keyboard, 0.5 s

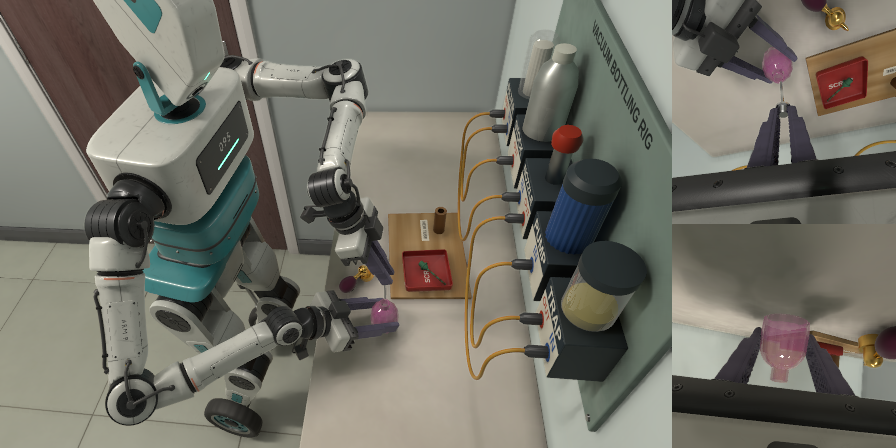R 38 982 601, 81 48 35, -40 0 92, 60. L 41 831 603, 38 92 -8, 21 -1 98, 13. Base. Camera 1012, -6 74 67, 100 8 0

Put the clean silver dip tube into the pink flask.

R> x14 L> a2 f6 s3 x6
